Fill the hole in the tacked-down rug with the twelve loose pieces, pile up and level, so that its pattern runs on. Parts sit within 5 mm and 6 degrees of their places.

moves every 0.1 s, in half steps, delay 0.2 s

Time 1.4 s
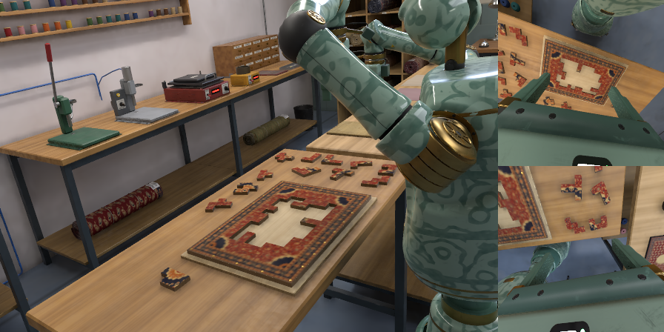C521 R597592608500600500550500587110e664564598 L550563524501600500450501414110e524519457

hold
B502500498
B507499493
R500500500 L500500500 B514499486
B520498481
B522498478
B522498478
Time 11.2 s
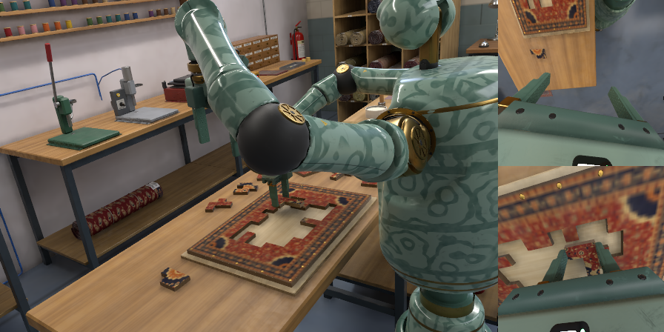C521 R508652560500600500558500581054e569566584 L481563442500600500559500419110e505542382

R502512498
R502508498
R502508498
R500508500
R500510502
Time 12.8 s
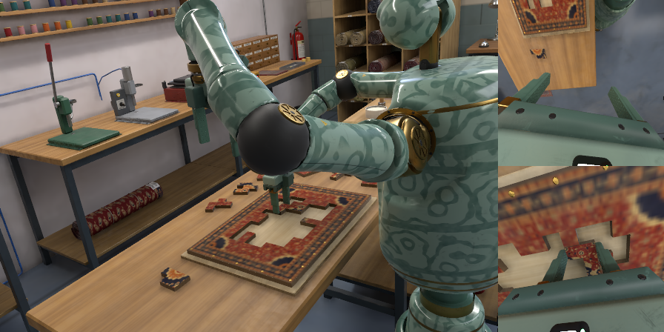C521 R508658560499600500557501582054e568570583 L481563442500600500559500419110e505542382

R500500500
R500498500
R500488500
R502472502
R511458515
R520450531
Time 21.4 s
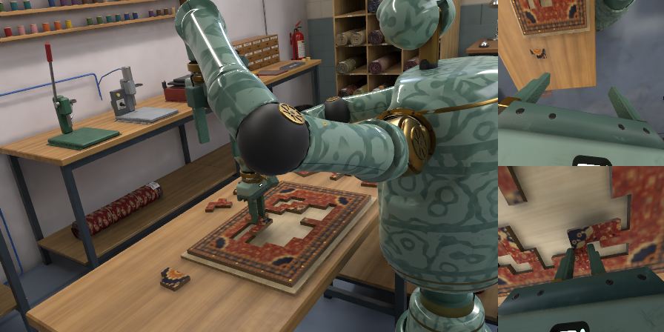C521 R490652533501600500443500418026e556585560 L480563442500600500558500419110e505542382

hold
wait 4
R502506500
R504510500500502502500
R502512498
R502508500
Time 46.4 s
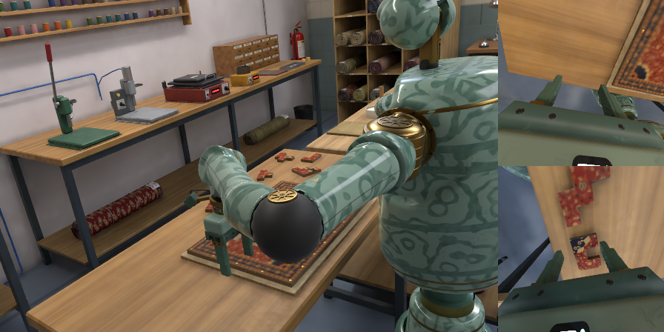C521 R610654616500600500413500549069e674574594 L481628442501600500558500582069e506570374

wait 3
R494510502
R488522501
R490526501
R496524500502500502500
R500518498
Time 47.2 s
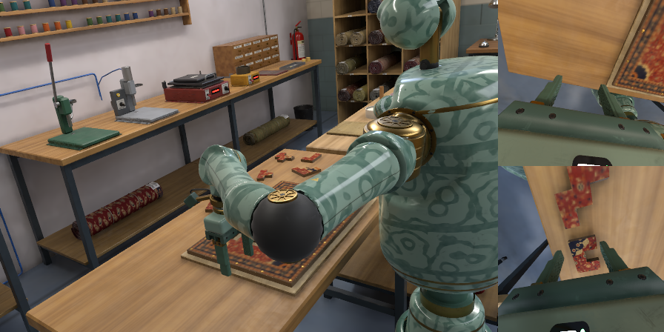C521 R609657616500600500413500549069e672574596 L481628442500600500558500582069e506570374

R502512500
R500506500
hold
hold
hold
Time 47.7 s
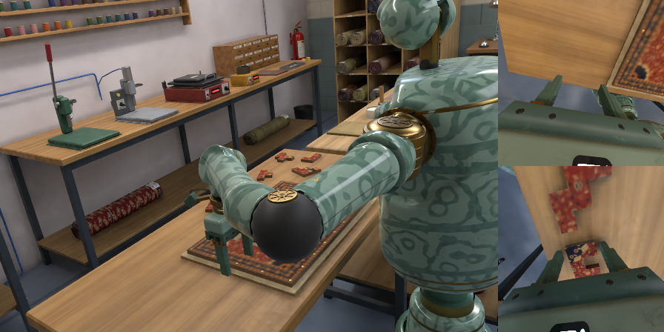C521 R608661616499600500413499549069e671574597 L481628442501600500558500582069e506570374

R500498500500500500460
R500498500500500500460
R500500500500500500460
R500500500500500500490
R500490500500500500490
R500474500500500500490
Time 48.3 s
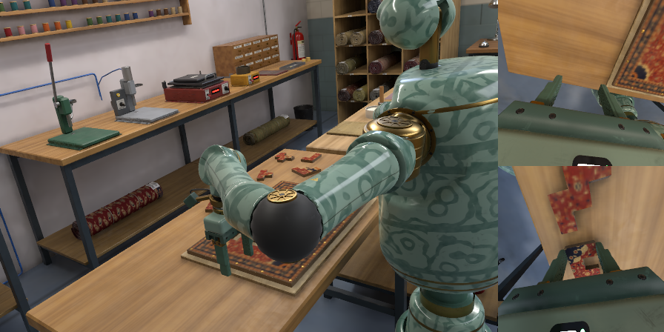C521 R608661616499600500413499549054e671574597 L481628442501600500558500582069e506570374

R494454494500504500500
R481438483500510500500
R462438469500520498500
R441448454500532498500
R426466441498542500500
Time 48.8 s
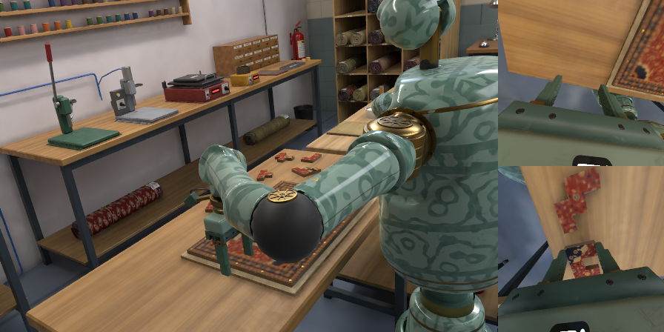C521 R605651614499600501415499553054e673574596 L481628442500600500558500582069e506570374

R420484434498546500500
R418496432498546500500
R418500432500546500500
R418500432500546502500
R418500434500548502500
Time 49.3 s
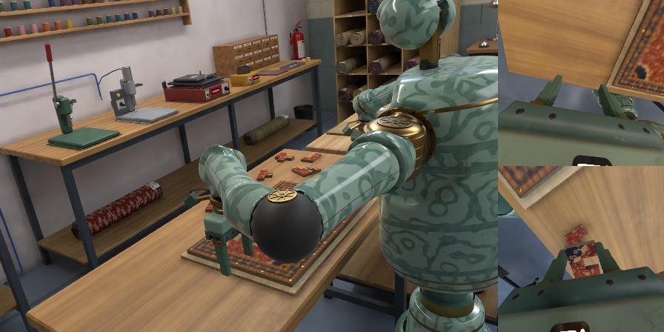C521 R586645598500600501441500581054e657570604 L481628442500600500558500582069e506570374

R416500432498548502500
R416500432498548500500
R416498434500546500500e382482502
R416498434500546502500e384482492
R416498434500548502500e385482482
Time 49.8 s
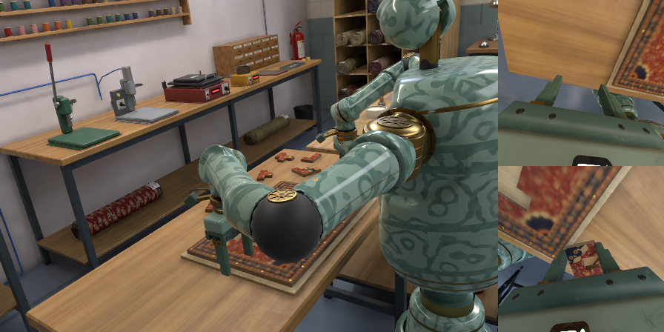C521 R564645580501600500480500598054e629567610 L481628442500600500558500582069e506570374

R418500434500548502500
R418500434500548502500
R416500434500546502500
R418506434498546502500
R420516436500546502500
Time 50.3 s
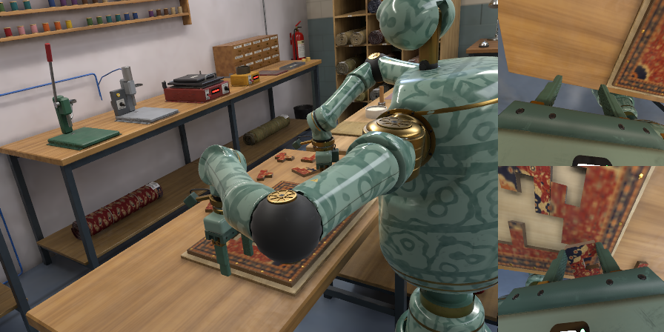C521 R543645563501600501522499598054e599563604 L481628442500600500558500582069e506570374

R433524447500544502500
R450526463500536502500
R471522480500524502500
R487516491500512502500
R496508500
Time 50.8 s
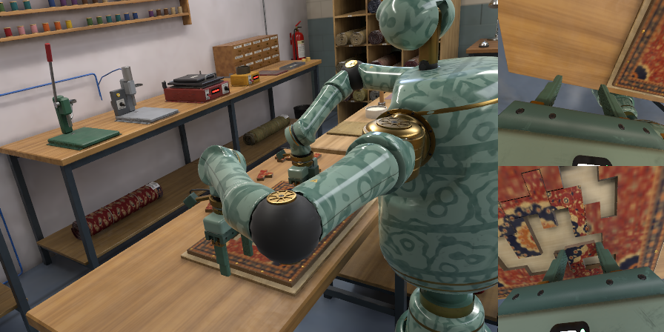C521 R526650549501600500555499583054e577565592 L481628442501600500558500582069e506570374

hold
hold
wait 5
R500506498
R500514498
R500514498
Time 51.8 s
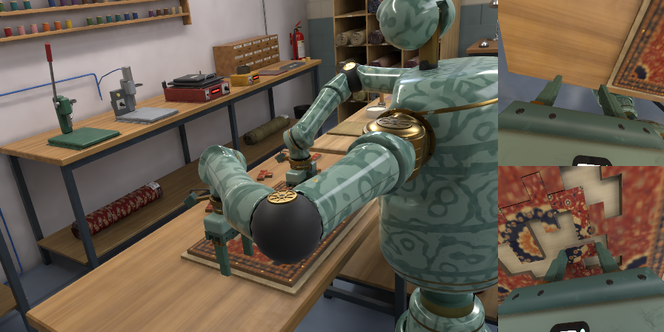C521 R525652548500600500558500581054e576566590 L481628442501600500558500582069e506570374

R500508498
R500506500
R500508500
R500510500
R500512500
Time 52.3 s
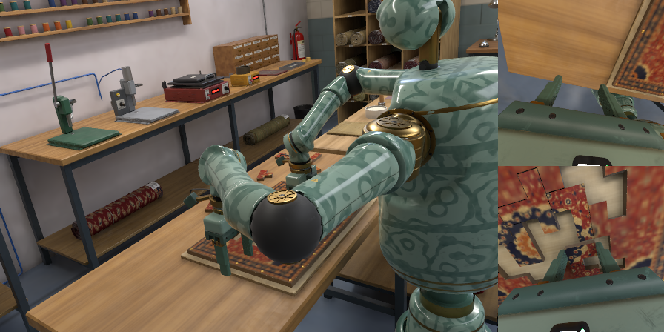C521 R525655548500600500558500582054e575568590 L481628442501600500558500582069e506570374

R502512498
R502510498
hold
hold
hold
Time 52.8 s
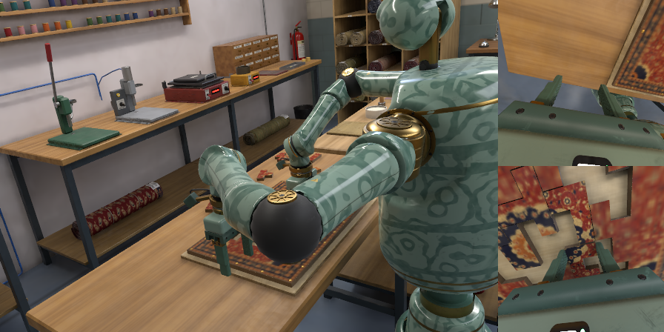C521 R525658548500600500558500581054e574570590 L481628442501600500558500582069e506570374

R500498500500500500515
hold
hold
hold
R502494500
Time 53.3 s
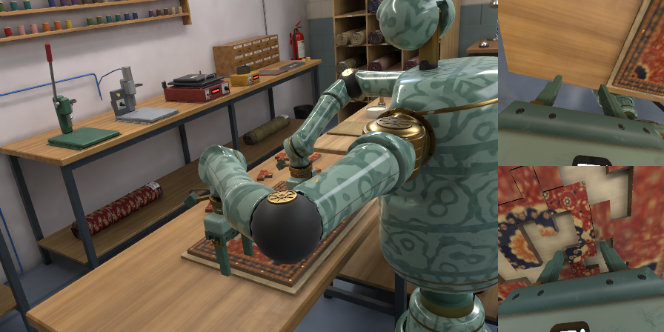C521 R525658548500600500558500581069e574570589 L481628442501600500558500582069e506570374

R502480500
R508464507
R521452515
R540452527500498500500
R561464542
R577480553500496498500
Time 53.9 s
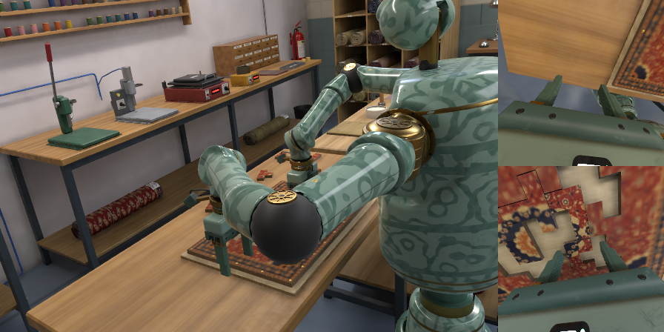C521 R527651549500600500558500582069e577566592 L481628442501600500558500582069e506570374

R584492560500496498500
R586498562500496498500
R588500560500496498500
R588500560500496500500
R588500562500496500500
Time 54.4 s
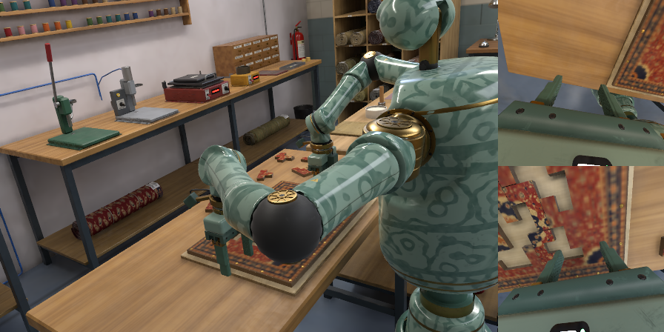C521 R545646563500600500555500583069e597561604 L481628442501600500558500582069e506570374

R588500562500496498500
R586502562500496498500
R586502560500496498500
R588504560500496498500e627532489
R586510562500496498500
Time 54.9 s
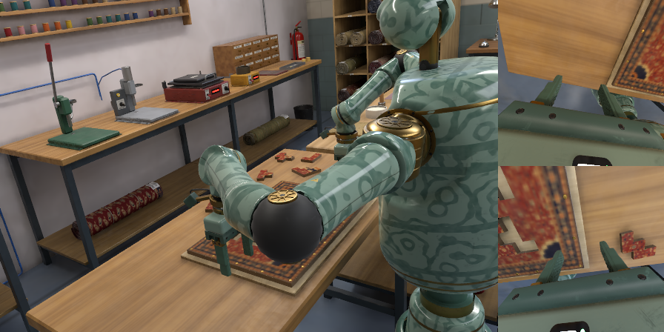C521 R567646579499600500552500585069e627563610 L481628442501600500558500582069e506570374

R584522560500496498500
R571528551500496498500
R552532536
R531526522502498500500
R515518511
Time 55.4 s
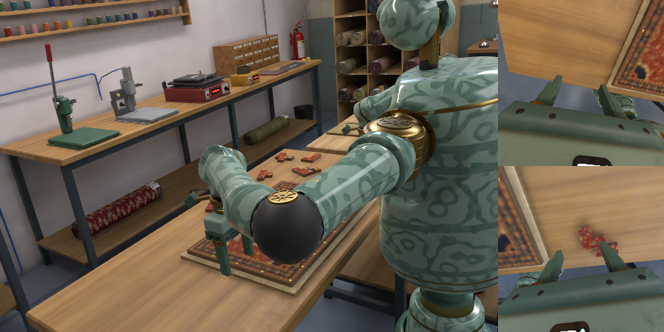C521 R588650594500600499549501587069e656571605 L481628442501600500558500582069e506570374

R504510502
hold
hold
hold
hold
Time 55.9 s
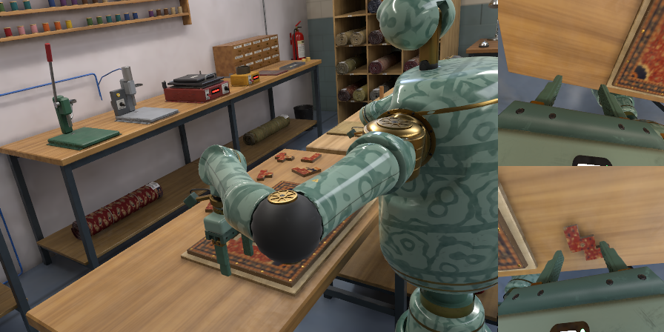C521 R592654597500600500548500588069e659572603 L481628442501600500558500582069e506570374

hold
R502510502
R504520504
R502526502
R500524500
R500518500
R500512500
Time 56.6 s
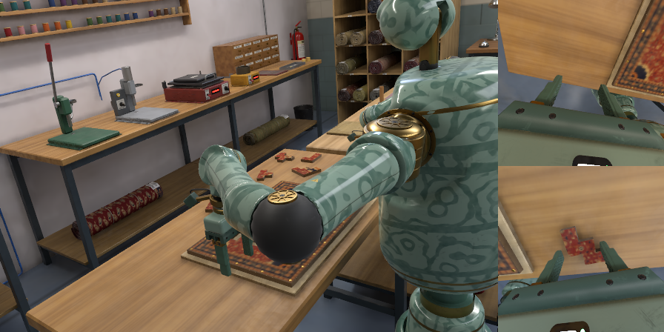C521 R592659598500600500548500588069e658573604 L481628442501600500558500582069e506570374

hold
hold
hold
R500498500500500500460
R502498500500500500460
R502500500500500500460
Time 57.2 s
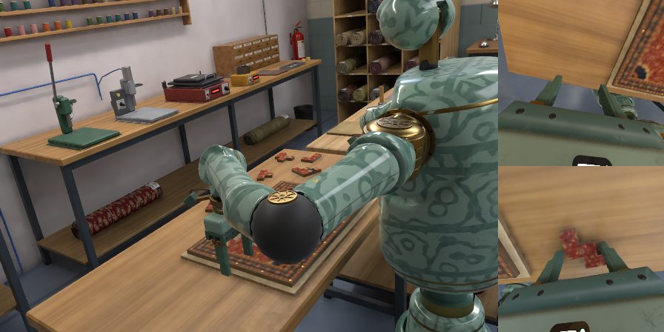C521 R592661598500600500548500588069e657573605 L481628442501600500558500582069e506570374

R500500500500500500490
R500490500500500500490
R500474500500500500490
R494456498500494500500
R484440495500484500500
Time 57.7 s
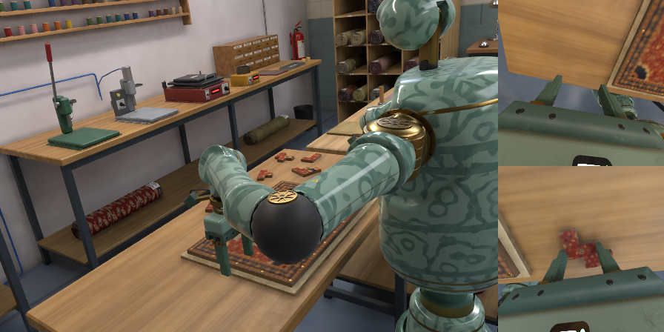C521 R592660598500600500548500588054e657573604 L481628442501600500558500582069e506570374

R469436490500466500500
R451448483500446500500
R439468480500430500500
R433486477500424500500
R431496477500424500500
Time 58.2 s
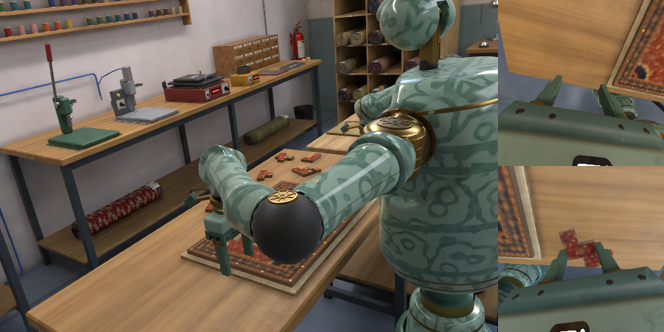C521 R586647596499600500527500596054e655570605 L481628442500600500558500582069e506570374

R431498477500424500500
R431498477500424502500
R431500477500424502500
R432500475500424502500
R431500477500424500500
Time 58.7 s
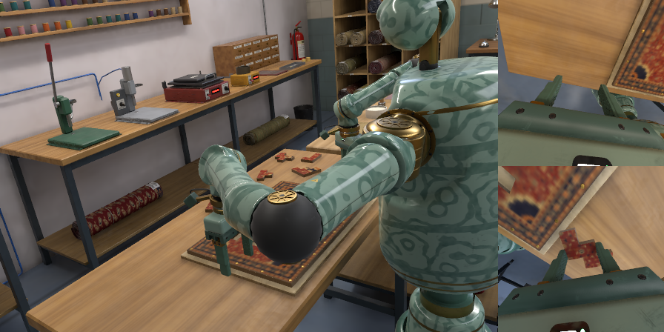C521 R569645590500600500459500591054e635569610 L481628442500600500558500582069e506570374

R431500477500424500500
R431498477500424502500
R431498477500424502500e433504489
R431498477500424502500
R432498475500424502500
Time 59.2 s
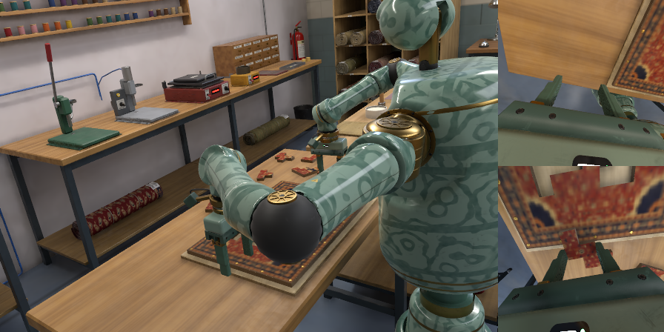C521 R550645583501600500410501544054e615570609 L481628442500600500558500582069e506570374

R431500477500424502500
R431500477500424502500
R431502477500424502500
R433508477502424502500
R435518480502424502500
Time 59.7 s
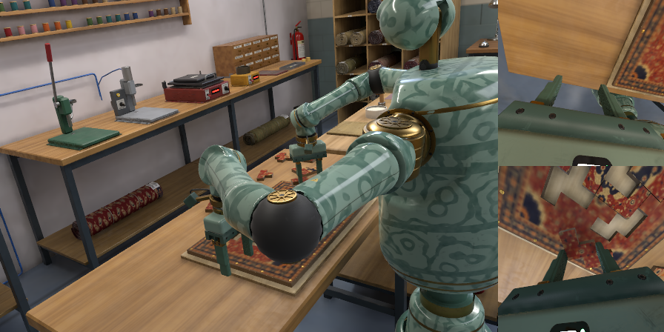C521 R532645577501600499403500476054e597573604 L481628442500600500558500582069e506570374

R445526482500432502500
R461530487500444502500
R478526493500462502500
R492518497502480502500
R498508500
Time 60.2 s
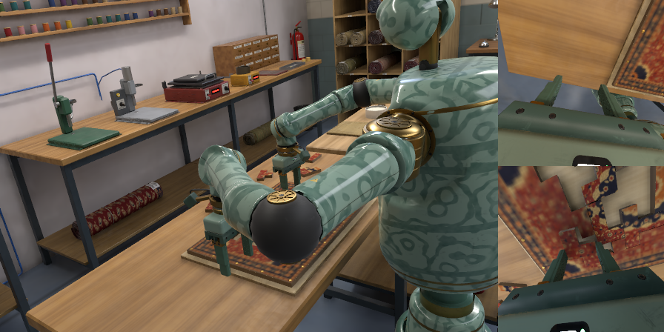C521 R517650571501600499435500424054e584581596 L481628442501600500558500582069e506570374

hold
hold
hold
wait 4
R502504500
R504506500
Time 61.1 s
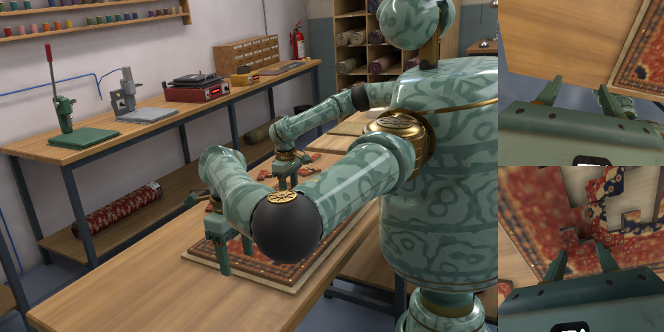C521 R516652571500600500442500418054e583583595 L481628442501600500558500582069e506570374

R504508500
R502506500
R500506500
R500508498
R500510498
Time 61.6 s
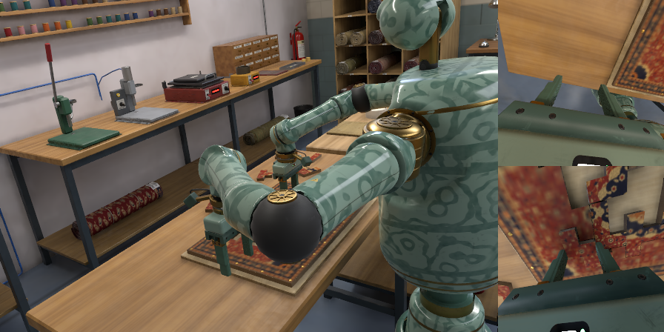C521 R516654571500600500442500418054e584584595 L481628442501600500558500582069e506570374

R500512500
hold
hold
hold
R502500500500500500515
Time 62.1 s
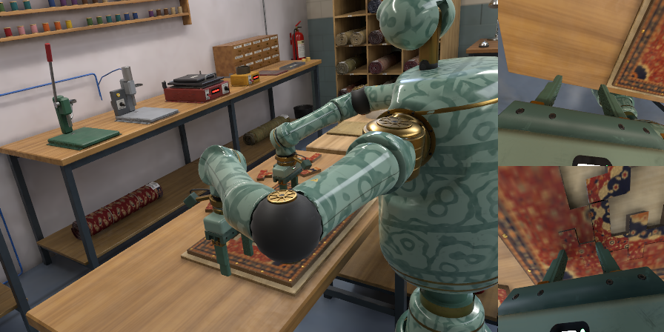C521 R516657571500600500442500418054e583586595 L481628442501600500558500582069e506570374

hold
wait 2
R500496500
R500484500
R500466500
R500444500e501460508
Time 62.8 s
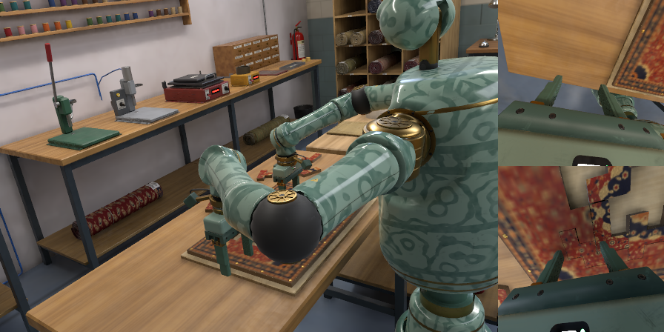C521 R516657571500600500442500418069e583586595 L481628442501600500558500582069e506570374

R502428498
R502432500
R500446500
R500468500
hold
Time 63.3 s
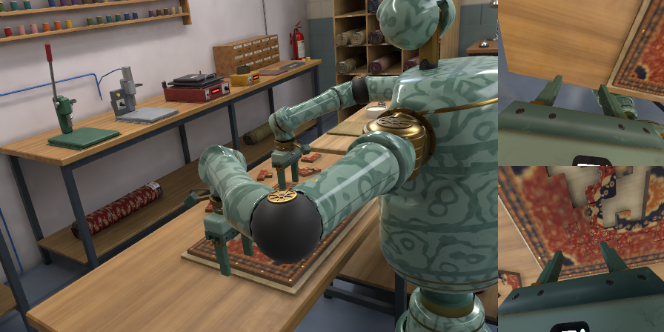C521 R516643571499600500442500418069e584577597 L481628442501600500558500582069e506570374

hold
hold
B500499503
B500495511
B500490523
B500485536
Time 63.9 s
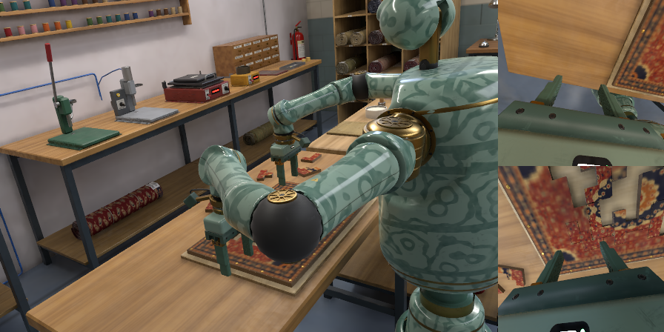C521 R516639571500600500442500418069e584574597 L481628442501600500558500582069e506570374

B500481548
B500476558
B500473567
B500470573
B501468578
